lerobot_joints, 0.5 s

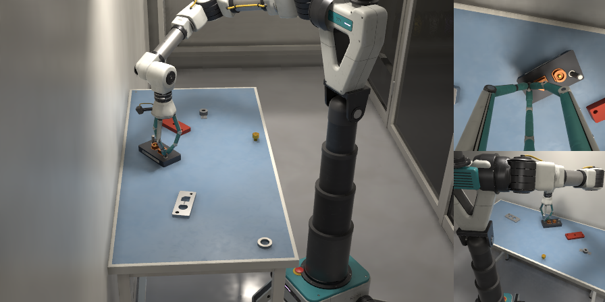R joints 70 60 -96 85 -99 66 -17, 500 -344 898, 0 1 -100, -72 -70 -1, 5, tips 0 -10 199, 7 4 200, -8 4 200. Torso joints 527. Base. Camera 1281 1504 2113, -42 -75 -52, -88 48 1
{"j1.pos": 70.1, "j2.pos": 60.1, "j3.pos": -95.7, "j4.pos": 85.2, "j5.pos": -98.7, "j6.pos": 66.0, "j7.pos": -16.8, "grip.pos": 3, "thumb_x.pos": 0.0, "thumb_y.pos": -9.9, "thumb_z.pos": 198.9, "index_x.pos": 7.2, "index_y.pos": 4.1, "index_z.pos": 199.8, "middle_x.pos": -7.9, "middle_y.pos": 4.4, "middle_z.pos": 199.8, "t1.pos": 526.7, "forward.pos": 0.0, "left.pos": 0.0, "turn_left.pos": 0.0}

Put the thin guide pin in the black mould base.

{"j1.pos": 70.0, "j2.pos": 60.1, "j3.pos": -95.8, "j4.pos": 85.1, "j5.pos": -98.7, "j6.pos": 66.0, "j7.pos": -16.8, "grip.pos": 11, "thumb_x.pos": 0.0, "thumb_y.pos": -17.4, "thumb_z.pos": 198.9, "index_x.pos": 15.6, "index_y.pos": 8.9, "index_z.pos": 199.9, "middle_x.pos": -15.3, "middle_y.pos": 8.4, "middle_z.pos": 199.8, "t1.pos": 526.6, "forward.pos": -0.1, "left.pos": 0.1, "turn_left.pos": 0.0}
